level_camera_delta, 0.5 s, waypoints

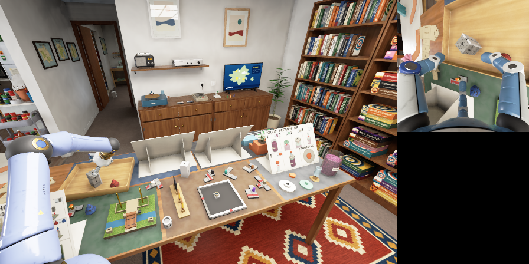R -589 607 742, -64 72 26, 68 69 -24, 77, tips 0 -47 147, 41 23 147, -40 23 147. Base. Camera 801, -1 47 88, 100 2 0

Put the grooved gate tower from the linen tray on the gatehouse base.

R432534539499518504501t500500500i500500500m499500500 B500500500
